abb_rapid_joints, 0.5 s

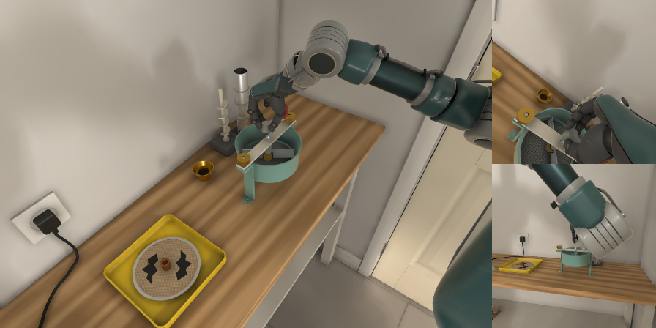R joints 14 39 -20 115 30 -74 22, 515 -189 192, 1 1 -100, 99 17 1, 12, tips 15 34 123, 24 61 125, 6 61 124, -10 42 56, -22 42 51. Torso joints 900. Base. Camera 122 220 640, 53 -46 -71, -69 -73 -4
MoveAbsJ [14.2,39.0,-20.2,114.6,30.4,-74.1,22.3], vmax, fine, tool0;
g_MoveTo 11.7;
Set_thumb [15.3,34.5,123.5];
Set_index [23.9,61.0,124.5];
Set_middle [5.7,61.4,124.5];
Set_ring [-10.5,42.4,56.0];
Set_little [-22.0,41.8,50.7];
Set_torso [899.8];
Set_base [0.0,0.0,0.0];

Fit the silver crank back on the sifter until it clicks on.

MoveAbsJ [15.1,39.2,-20.3,113.5,30.1,-74.2,21.9], vmax, fine, tool0;
g_MoveTo 0.0;
Set_thumb [15.3,49.5,118.5];
Set_index [22.0,53.6,122.4];
Set_middle [5.7,53.4,120.4];
Set_ring [-10.7,42.6,55.7];
Set_little [-21.6,41.8,50.6];
Set_base [-0.1,0.0,0.0];
